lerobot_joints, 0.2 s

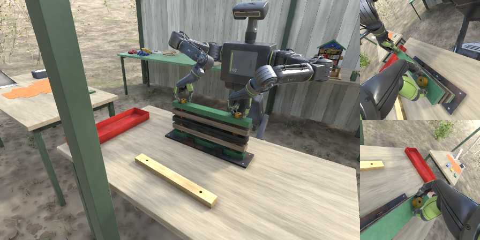R joints 110 22 -112 96 80 -100 132, 511 -145 1014, -1 0 -100, 47 -88 -1, 36, tips 15 22 124, 23 72 125, 7 72 126, -10 40 66, -22 40 59. L joints 95 37 -93 71 130 -83 -80, 512 157 1013, 0 -1 -100, 35 94 -1, 36, tips 15 -21 125, 24 -72 125, 6 -72 125, -10 -40 66, -21 -39 60. Torso joints 427. Base. Camera 1331 424 1399, -72 -52 -45, -59 81 0
{"right_j1.pos": 110.1, "right_j2.pos": 21.7, "right_j3.pos": -111.6, "right_j4.pos": 96.3, "right_j5.pos": 80.3, "right_j6.pos": -99.7, "right_j7.pos": 131.6, "right_grip.pos": 37, "right_thumb_x.pos": 14.9, "right_thumb_y.pos": 21.5, "right_thumb_z.pos": 124.4, "right_index_x.pos": 23.4, "right_index_y.pos": 72.1, "right_index_z.pos": 125.3, "right_middle_x.pos": 6.7, "right_middle_y.pos": 72.3, "right_middle_z.pos": 125.6, "right_ring_x.pos": -10.1, "right_ring_y.pos": 40.2, "right_ring_z.pos": 66.0, "right_little_x.pos": -21.8, "right_little_y.pos": 39.6, "right_little_z.pos": 59.3, "left_j1.pos": 94.5, "left_j2.pos": 37.2, "left_j3.pos": -93.3, "left_j4.pos": 70.8, "left_j5.pos": 130.1, "left_j6.pos": -82.6, "left_j7.pos": -79.5, "left_grip.pos": 38, "left_thumb_x.pos": 14.9, "left_thumb_y.pos": -20.8, "left_thumb_z.pos": 124.6, "left_index_x.pos": 23.5, "left_index_y.pos": -71.8, "left_index_z.pos": 124.9, "left_middle_x.pos": 6.2, "left_middle_y.pos": -72.0, "left_middle_z.pos": 124.8, "left_ring_x.pos": -9.7, "left_ring_y.pos": -40.0, "left_ring_z.pos": 65.7, "left_little_x.pos": -21.5, "left_little_y.pos": -39.0, "left_little_z.pos": 59.6, "t1.pos": 427.1, "forward.pos": 0.0, "left.pos": 0.0, "turn_left.pos": 0.0}

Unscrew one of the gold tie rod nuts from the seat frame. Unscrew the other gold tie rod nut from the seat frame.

{"right_j1.pos": 111.3, "right_j2.pos": 14.2, "right_j3.pos": -116.5, "right_j4.pos": 84.1, "right_j5.pos": 94.1, "right_j6.pos": -104.5, "right_j7.pos": 147.0, "right_grip.pos": 37, "right_thumb_x.pos": 14.8, "right_thumb_y.pos": 21.7, "right_thumb_z.pos": 124.4, "right_index_x.pos": 23.4, "right_index_y.pos": 72.1, "right_index_z.pos": 125.3, "right_middle_x.pos": 6.7, "right_middle_y.pos": 72.8, "right_middle_z.pos": 125.6, "right_ring_x.pos": -10.1, "right_ring_y.pos": 40.3, "right_ring_z.pos": 65.8, "right_little_x.pos": -21.7, "right_little_y.pos": 39.6, "right_little_z.pos": 59.1, "left_j1.pos": 94.2, "left_j2.pos": 28.0, "left_j3.pos": -93.1, "left_j4.pos": 58.7, "left_j5.pos": 129.8, "left_j6.pos": -99.0, "left_j7.pos": -100.9, "left_grip.pos": 37, "left_thumb_x.pos": 14.7, "left_thumb_y.pos": -21.1, "left_thumb_z.pos": 124.1, "left_index_x.pos": 23.4, "left_index_y.pos": -72.3, "left_index_z.pos": 124.9, "left_middle_x.pos": 6.1, "left_middle_y.pos": -72.5, "left_middle_z.pos": 124.7, "left_ring_x.pos": -9.8, "left_ring_y.pos": -39.9, "left_ring_z.pos": 65.7, "left_little_x.pos": -21.0, "left_little_y.pos": -39.1, "left_little_z.pos": 59.5, "t1.pos": 427.1, "forward.pos": -0.1, "left.pos": 0.0, "turn_left.pos": 0.0}
